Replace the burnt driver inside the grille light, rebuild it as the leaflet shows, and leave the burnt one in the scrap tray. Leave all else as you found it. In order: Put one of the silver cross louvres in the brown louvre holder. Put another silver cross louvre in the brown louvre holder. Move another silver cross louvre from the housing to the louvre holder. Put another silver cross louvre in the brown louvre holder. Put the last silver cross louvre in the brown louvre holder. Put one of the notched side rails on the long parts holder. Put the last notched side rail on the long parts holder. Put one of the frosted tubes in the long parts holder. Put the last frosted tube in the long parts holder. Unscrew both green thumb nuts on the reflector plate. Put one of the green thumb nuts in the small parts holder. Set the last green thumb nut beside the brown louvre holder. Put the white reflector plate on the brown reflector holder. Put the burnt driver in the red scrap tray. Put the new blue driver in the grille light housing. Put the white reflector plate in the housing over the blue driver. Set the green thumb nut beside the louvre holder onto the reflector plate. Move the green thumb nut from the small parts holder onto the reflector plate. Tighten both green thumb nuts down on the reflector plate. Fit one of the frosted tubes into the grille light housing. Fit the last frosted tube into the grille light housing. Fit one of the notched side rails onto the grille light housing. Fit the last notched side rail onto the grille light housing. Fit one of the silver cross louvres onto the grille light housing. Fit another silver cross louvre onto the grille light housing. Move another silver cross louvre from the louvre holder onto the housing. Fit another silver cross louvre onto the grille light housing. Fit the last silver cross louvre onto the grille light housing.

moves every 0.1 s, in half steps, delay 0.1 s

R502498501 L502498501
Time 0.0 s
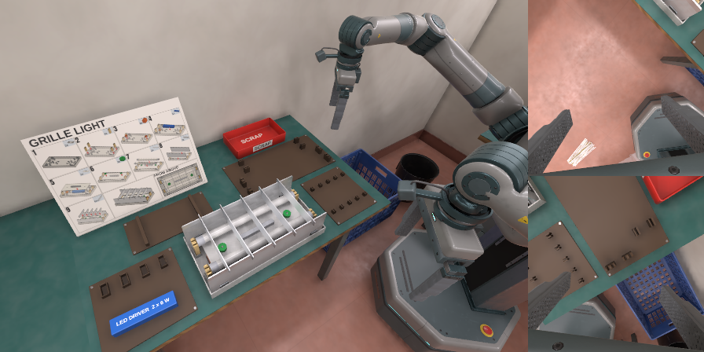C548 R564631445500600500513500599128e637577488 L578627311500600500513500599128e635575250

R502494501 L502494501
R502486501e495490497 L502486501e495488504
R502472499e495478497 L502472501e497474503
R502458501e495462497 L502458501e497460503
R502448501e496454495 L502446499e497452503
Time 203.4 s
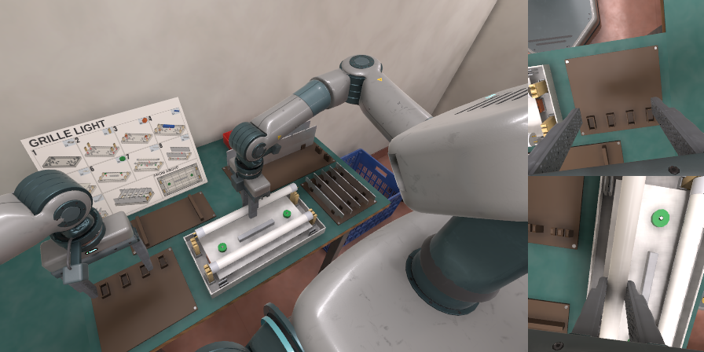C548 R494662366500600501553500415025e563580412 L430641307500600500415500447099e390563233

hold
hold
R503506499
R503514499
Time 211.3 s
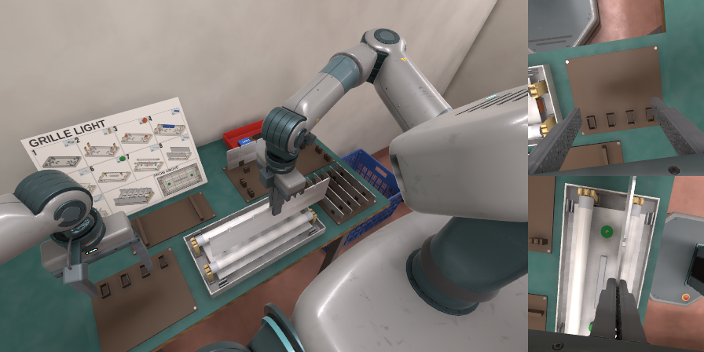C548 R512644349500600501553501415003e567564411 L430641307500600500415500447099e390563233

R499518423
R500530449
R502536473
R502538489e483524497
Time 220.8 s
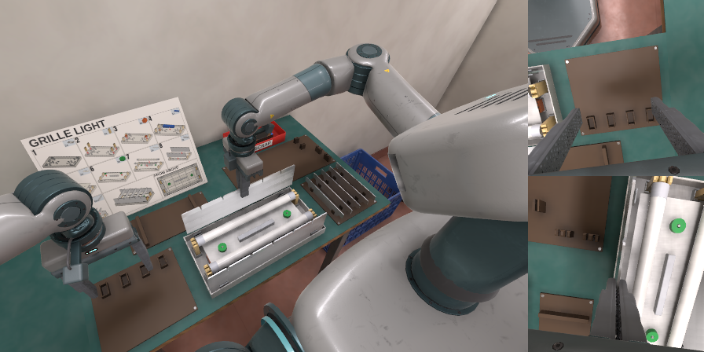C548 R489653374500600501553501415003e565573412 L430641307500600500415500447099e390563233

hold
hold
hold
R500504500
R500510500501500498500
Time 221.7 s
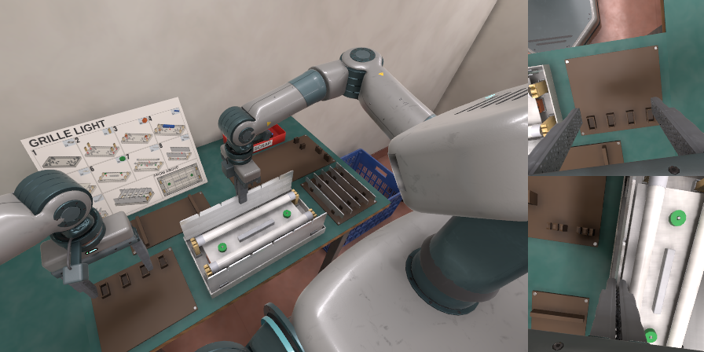C548 R489658373501600501553500415003e562576412 L430641307500600500415500447099e390563233

R503522499499500502500
R503522499
R503518499
R503512499500500500519
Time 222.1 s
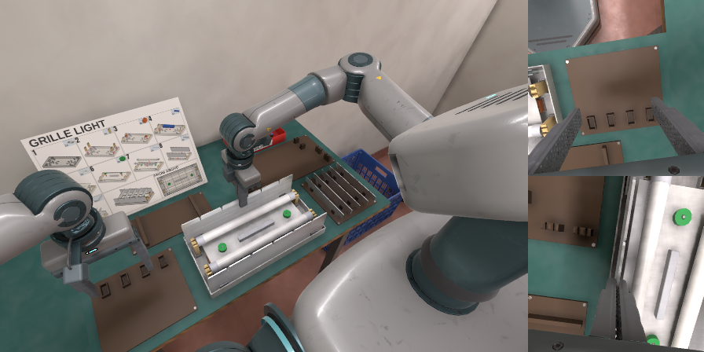C548 R489662373500600500553500415003e563579412 L430641307500600500415500447099e390563233

hold
hold
hold
R503496499
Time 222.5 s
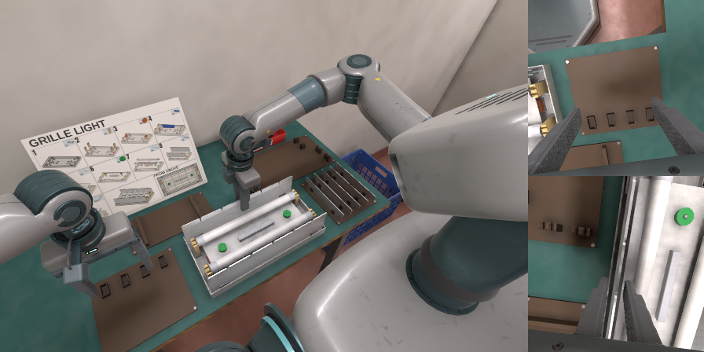C548 R489663373500600500553500415022e562579412 L430641307500600500415500447099e390563233

R503484499
R503466499
R501448498
R503438499
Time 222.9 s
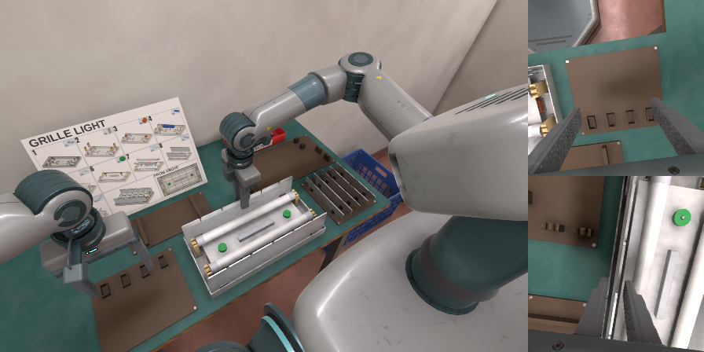C548 R489658373500600500553500415022e563576412 L430641307500600500415500447099e390563233

R511446502500494500500
R523460504500486500500
R545478510500472500500
R564490517500458500500e560494517
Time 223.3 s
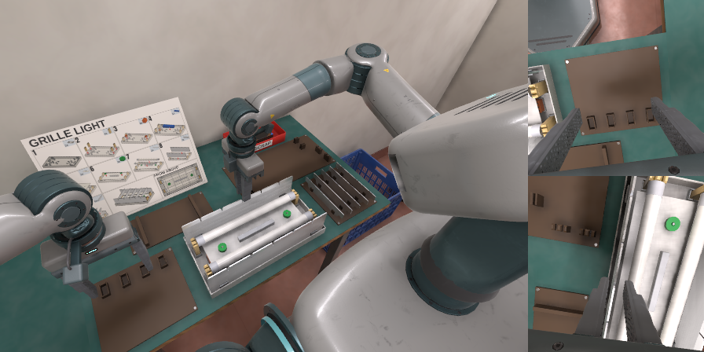C548 R492651374500600500559500420022e567572413 L430641307500600500415500447099e390563233

R586500523500444500500e583500521
R600504526500434500500e599506521
R609510527500428500500e612510519
R611512528498426499500
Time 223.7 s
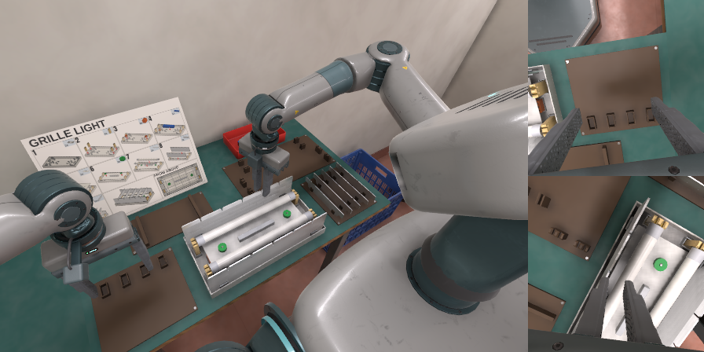C548 R508651378500600501585501447022e584572416 L430641307500600500415500447099e390563233

R611516528498426499500
R611522528499426497500
R613526529501426498500
R613528529501426498500
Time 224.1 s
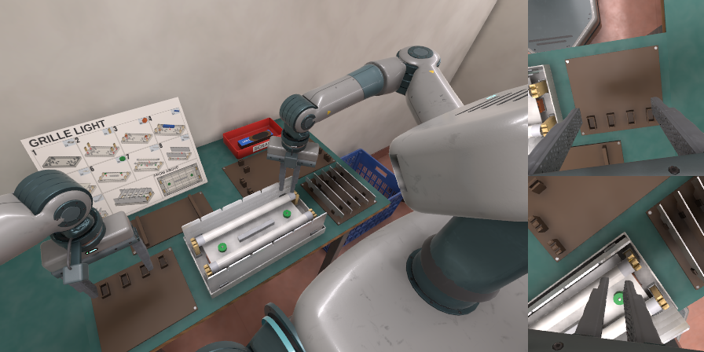C548 R527655384500600500599500490022e605576417 L430641307500600500415500447099e390564233

R613532529500426500500e621522483
R609534527500428500500
R600538524500434500500
R587542521500442500500
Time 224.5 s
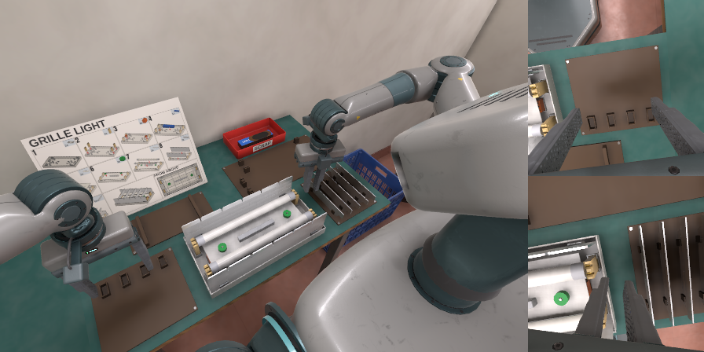C548 R546661388499600500594501533022e627581413 L430641307500600500415500447099e390563233

R564540517501456498500
R542532511501470498500
R521518503
R509508501
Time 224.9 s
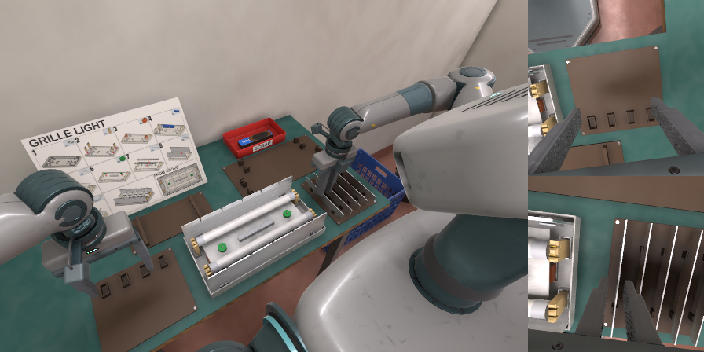C548 R555667391500600500585500552022e637584410 L430641307500600500415500447099e390563233

hold
hold
hold
R502506497
R502514497
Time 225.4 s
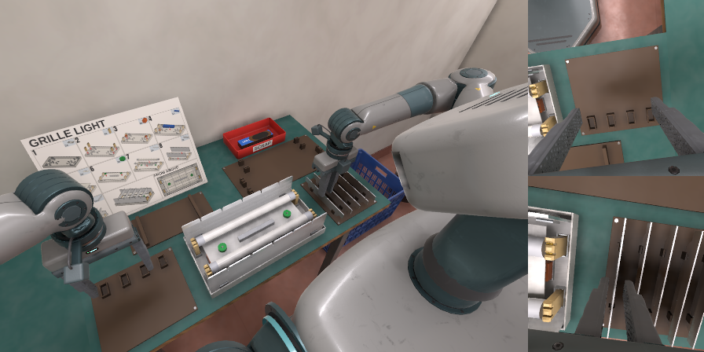C548 R556668391500600500585500552022e637585410 L430641307500600500415500447099e390563233

R504524498500498500500
R503528499
R501532498
R501530498
